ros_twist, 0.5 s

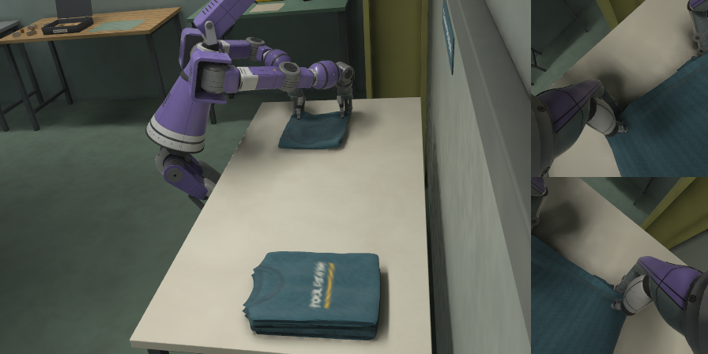R 629 4 818, -16 -32 -93, 42 83 -36, 4, tips 15 31 125, 21 51 126, 3 50 127, -13 47 122. L 449 90 817, -20 -37 -91, -45 -79 42, 4, tips 15 -31 126, 21 -50 125, 4 -50 127, -12 -47 122. Base. Camera -114 -2184 1858, 14 86 -50, 97 -23 -13

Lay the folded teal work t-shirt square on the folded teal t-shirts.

right_twist: {linear: {x: -0.003, y: -0.008, z: 0.041}, angular: {x: 0.06, y: -0.03, z: -0.02}}
right_gripper: {position: 0.000}
right_thumb: {thumb_x: 0.000, thumb_y: 0.000, thumb_z: 0.000}
right_index: {index_x: 0.000, index_y: 0.000, index_z: 0.000}
right_middle: {middle_x: 0.000, middle_y: 0.000, middle_z: 0.000}
right_ring: {ring_x: 0.000, ring_y: 0.000, ring_z: 0.000}
left_twist: {linear: {x: -0.003, y: -0.008, z: 0.041}, angular: {x: 0.06, y: -0.03, z: -0.02}}
left_gripper: {position: 0.000}
left_thumb: {thumb_x: 0.000, thumb_y: 0.000, thumb_z: 0.000}
left_index: {index_x: 0.000, index_y: 0.000, index_z: 0.000}
left_middle: {middle_x: 0.000, middle_y: 0.000, middle_z: 0.000}
left_ring: {ring_x: 0.000, ring_y: 0.000, ring_z: 0.000}
cmd_vel: {linear: {x: 0.000, y: 0.000}, angular: {z: 0.000}}
